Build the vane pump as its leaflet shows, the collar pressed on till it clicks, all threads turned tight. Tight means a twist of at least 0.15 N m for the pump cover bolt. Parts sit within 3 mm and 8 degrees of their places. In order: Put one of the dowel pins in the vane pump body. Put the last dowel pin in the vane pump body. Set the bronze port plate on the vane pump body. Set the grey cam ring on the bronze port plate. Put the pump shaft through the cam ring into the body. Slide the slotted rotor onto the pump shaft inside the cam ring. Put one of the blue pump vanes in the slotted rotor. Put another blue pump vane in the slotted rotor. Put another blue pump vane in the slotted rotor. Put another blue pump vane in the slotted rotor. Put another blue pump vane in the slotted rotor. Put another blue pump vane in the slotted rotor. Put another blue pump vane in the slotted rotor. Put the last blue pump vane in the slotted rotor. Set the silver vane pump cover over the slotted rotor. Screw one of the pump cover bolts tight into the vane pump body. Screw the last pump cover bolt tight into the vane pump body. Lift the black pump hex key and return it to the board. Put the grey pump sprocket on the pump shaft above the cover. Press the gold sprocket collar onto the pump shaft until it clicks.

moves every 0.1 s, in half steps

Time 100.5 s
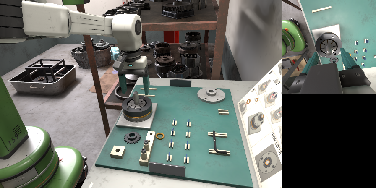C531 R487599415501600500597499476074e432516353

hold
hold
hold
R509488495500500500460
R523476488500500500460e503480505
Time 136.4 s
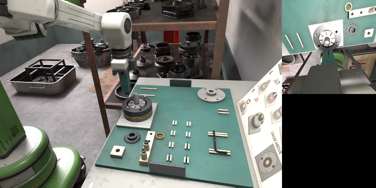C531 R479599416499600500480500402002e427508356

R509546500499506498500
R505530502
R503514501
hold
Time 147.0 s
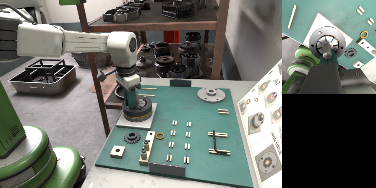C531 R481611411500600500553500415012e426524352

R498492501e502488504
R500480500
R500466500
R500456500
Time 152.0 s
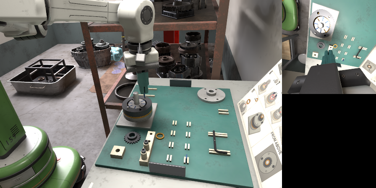C531 R494587397500600499597500525002e422510354

R449522614503460501500
R454540607502462499500
R465558584500468500500
R477566548500480500500
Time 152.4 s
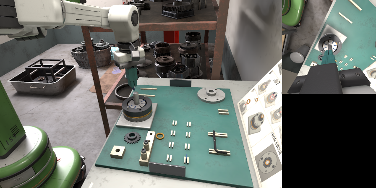C531 R484595418500600499587500550002e430514355

R490560521e522538500
R497544506502498499500
R500528500
R501520497
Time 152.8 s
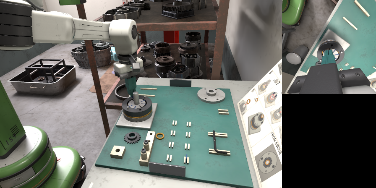C531 R483605421500600500585500553002e433521355

R500514500
hold
hold
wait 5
R500500500
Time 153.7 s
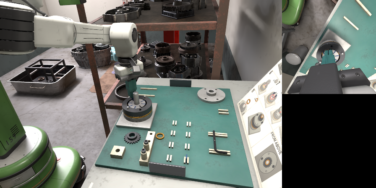C531 R483607421500600500585500553002e433522355

R502502499
R502504499
R500506500
R498512501
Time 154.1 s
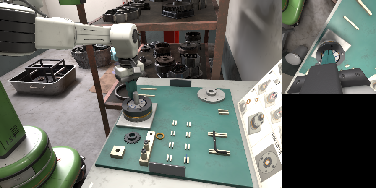C531 R483608421500600500585500553002e434523355

R498516501
R500516500
R500514500
R500508500
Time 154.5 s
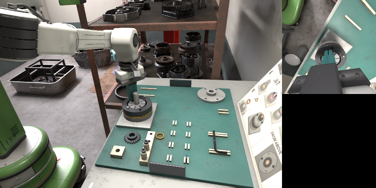C531 R483611421500600500585500553002e434526355

hold
hold
R500500500500498500510
R500500500500498500508
hold
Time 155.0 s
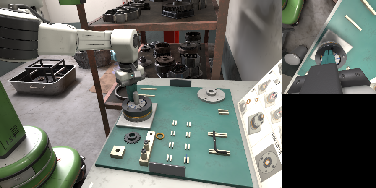C531 R483611421500600500584500554002e434526355

hold
hold
hold
R500492500
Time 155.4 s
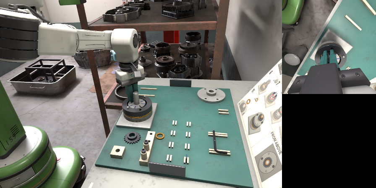C531 R483611421500600500584500554009e434526355

R500480500
R498468501
R498456501
R500450500
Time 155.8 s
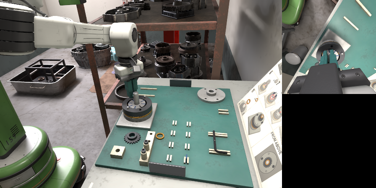C531 R483605421500600500584500554009e433522355

R502446499e492456506
R509454486501506502500
R523466461500518500500
R541484431500528500500
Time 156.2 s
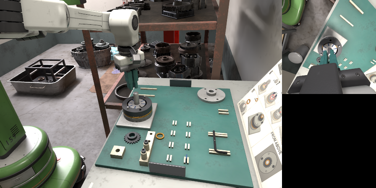C531 R485596417500600500587500549009e430514355

R555506411500532500500
R562522398500534500500e492520493
R563530395500534500500e500520496
R561534396500532500500
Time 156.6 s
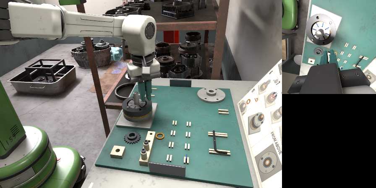C531 R498599397500600500596500527009e427517353

R561538396500530500500
R563538395497532499500
R563538395497532499500e528536506
R562540398499532498500e537536510
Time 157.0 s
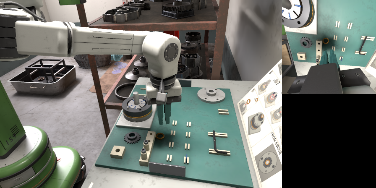C531 R511607376499600500600501504009e431525354

R561540401499532498500e541534515
R553542416497530499500
R539542437497526499500
R523540461497518499500
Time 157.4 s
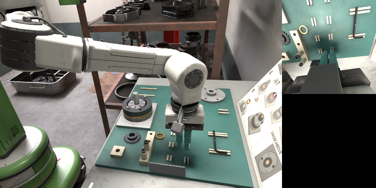C531 R522615358499600500598501482009e439533357

R510534484
R504526498
R500520500
R502512499
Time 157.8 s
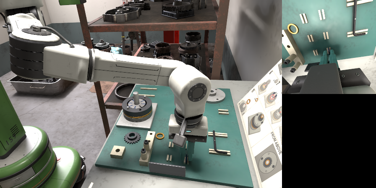C531 R523621356500600500598500479009e441537358

R500504500
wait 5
R500500500
hold
hold
R500500500500500500491
hold
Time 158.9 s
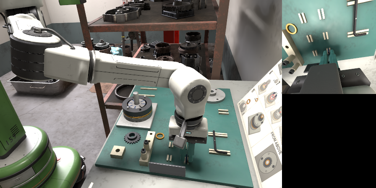C531 R524622356500600499598500479009e441538358

hold
hold
hold
hold
R498494501
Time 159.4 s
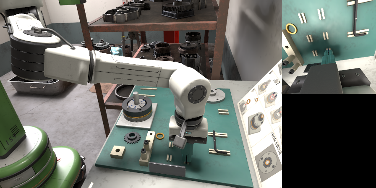C531 R524622356500600499598500479002e441538358

R498486501
R492474511500494500500
R482462530500484500500
R467456558500472500500e468458485
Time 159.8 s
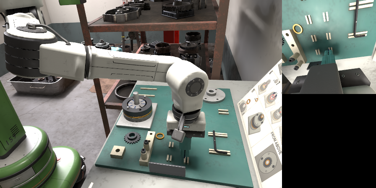C531 R522617359500600499599500484002e439535357

R451456584503464501500e465456484
R441460598501460502500e461456486
R435464606501460502500e465462489
R434466608501460502500e471468492
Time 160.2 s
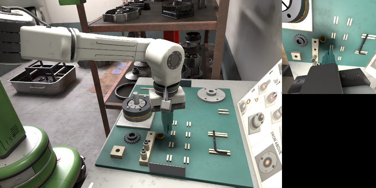C531 R510609378500600499599500511002e431526354

R434466608503460501500e478468496
R436472607503458501500e489470501
R437480605501458502500
R447492588500462500500
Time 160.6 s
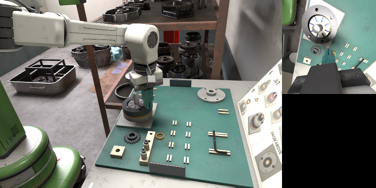C531 R496603400500600500592500540002e428520353

R463510564500470500500
R479518538503482501500
R490516516
R497510504500498500500
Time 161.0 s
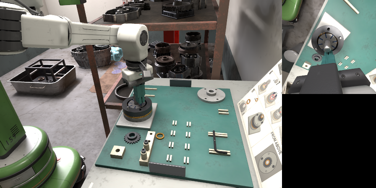C531 R491606409500600500585500553002e429522354

hold
hold
hold
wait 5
R500502500
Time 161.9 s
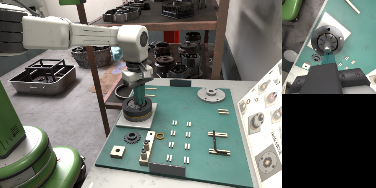C531 R491606409500600500584500553002e430522354

R500504500
R500508500
R500512500
R500516500
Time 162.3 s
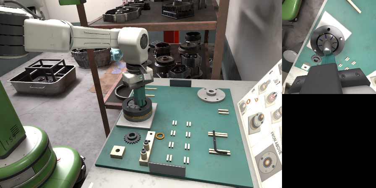C531 R491609409500600500584500554002e430523354

R500516500
R500514500
R500508500
hold
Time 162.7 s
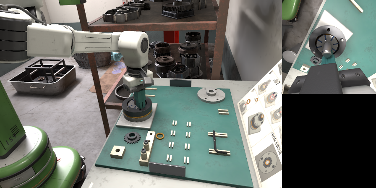C531 R491611409500600500584500553002e431525353

hold
R500500500500500500540
R500500500500500500540
R500500500500500500540
R500500500500500500540
R500498500500500500540
R498498501500500500537
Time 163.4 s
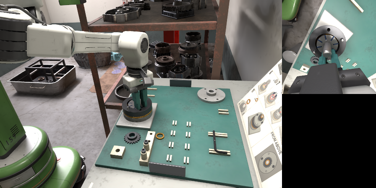C531 R491611409500600500584500554022e431526353

hold
hold
hold
hold
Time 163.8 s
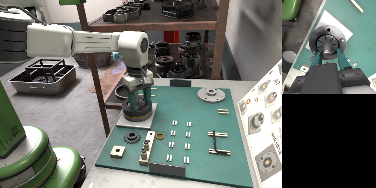C531 R491611409500600500584500554050e431526353

R500498500
R500486500
R500472500e496476502
R500458500e495464503
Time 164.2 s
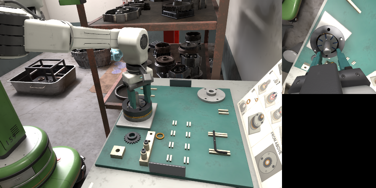C531 R491607409500600500585500553050e430523354

R503450501
R522442509500508500500
R547442521500518500500
R581454535500528500500
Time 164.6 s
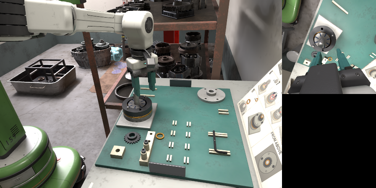C531 R497596412500600500589500546050e433516356

R605472547500534500500e594490551
R619486551500534500500e605498563
R620492553500534500500e604508570
R620498553500534500500e597516574
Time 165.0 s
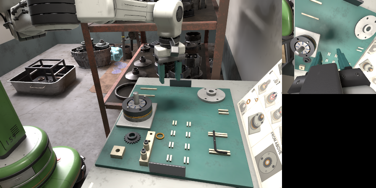C531 R522593423499600500597501522050e453516369

R622504552500532500500e594524582
R621510550499532498500e588530587
R621516550499534498500e584536596
R618528549499534498500e578538606
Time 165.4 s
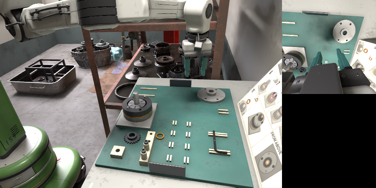C531 R547595434499600500600501498050e472522388

R613544548499534498500
R589570537499528498500
R566588527499522498500
R536586513499514498500
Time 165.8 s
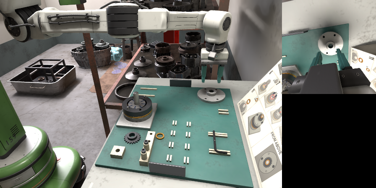C531 R564610442499600500598501479050e484535410

R515570503e508542529
R503544496499502498500e503520510
R501520497
R500506500
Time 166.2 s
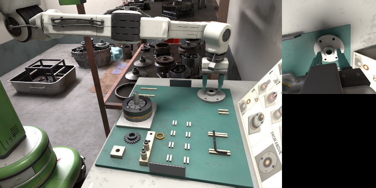C531 R565618442499600500597501478050e486540415

hold
R500500500
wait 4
R500506500
R499514498
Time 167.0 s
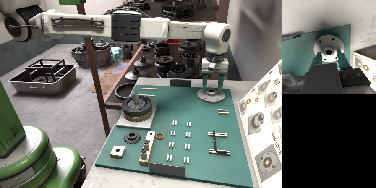C531 R565618442500600500597500478050e486541415

R499522498
R500522500
R500514500
hold
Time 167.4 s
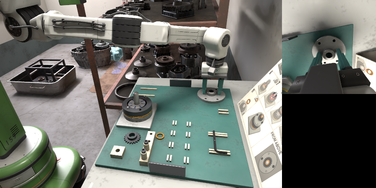C531 R565623442500600500598500478050e486544416

hold
hold
R498500501500500500460
R498500501500500500460
R500498500500500500460
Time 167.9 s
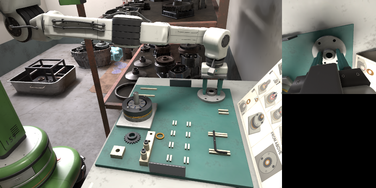C531 R565623442500600500598500478042e486544415

R500498500500500500460
R500498500500500500460
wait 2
R500494500
R497486499
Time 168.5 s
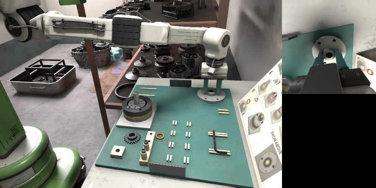C531 R565622442499600500598501478039e486544415

R482472496
R462458488
R436448477e464446404
R412446469e450438391
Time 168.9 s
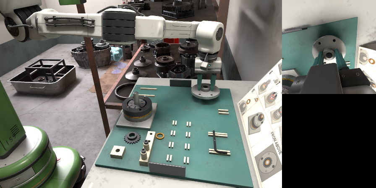C531 R555614438500600500598500478039e482537403

R396446464e439438392
R391446464e433440402
R387450464e426446410
R389444463e425444420
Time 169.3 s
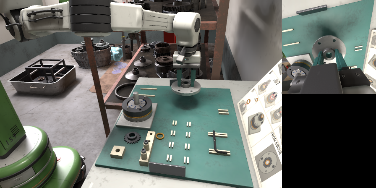C531 R533604431500600500598500478039e469525382

R389450463e418448425
R389450463e417448435
R389450463e411450440
R389452463e407452447
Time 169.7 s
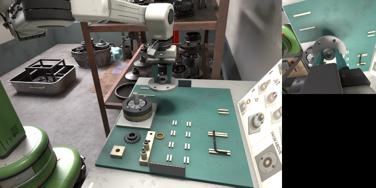C531 R510594423500600500598500478039e451514367

R389458463e404456453
R391466464e403462460
R410486470e418478468
R435506479e443492478
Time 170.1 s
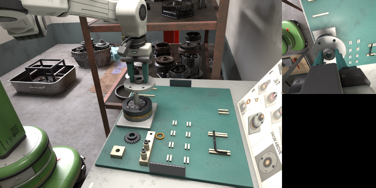C531 R490589416500600500598500478039e432507358

R466520491
R487524497
R497520499
R500514500
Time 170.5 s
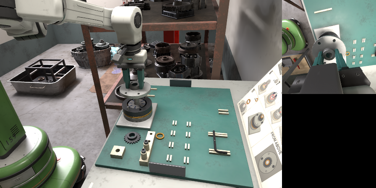C531 R487594415499600500598501478039e429509356

R500508500
hold
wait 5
R500498500
R501500497
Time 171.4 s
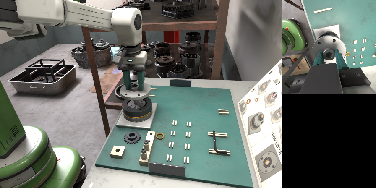C531 R487595415500600500598500478039e430510356

R501504497
R500506500
R498516501
R498528501
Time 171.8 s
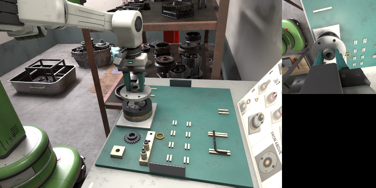C531 R487597414499600500598500478039e430512356

R500536500
R500538500
R500536500
R500530500e510514502
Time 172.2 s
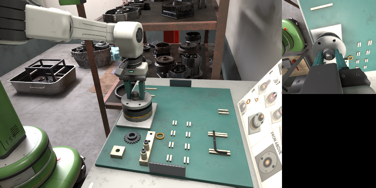C531 R487606414500600500597501478039e432518355

R498516501e505506502
hold
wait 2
R500502500500500500510
R500502500500500500507
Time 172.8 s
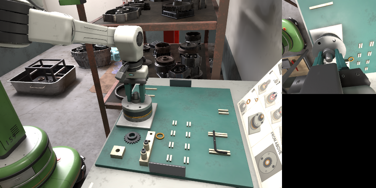C531 R487608415499600500598500478039e432519355

hold
hold
R500500500
hold
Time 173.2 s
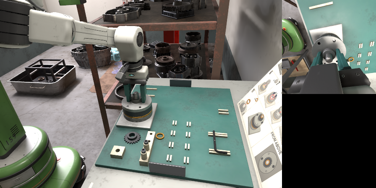C531 R487608415499600500598501478046e433519355

R500494500
R500490500
R500484500
R500482500
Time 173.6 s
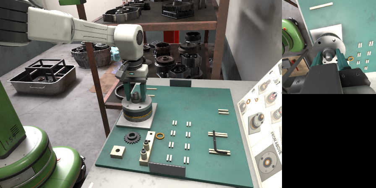C531 R487606415499600500598500478046e432518355

R500486500
hold
hold
hold
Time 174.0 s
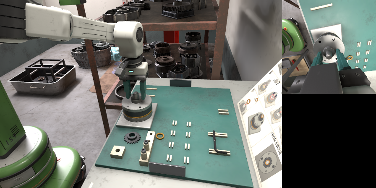C531 R487605414499600500598501478046e432517355

R500484500500500500473
R500470496500498500500
R504464473500480500500
R507472444500460500500e462476492
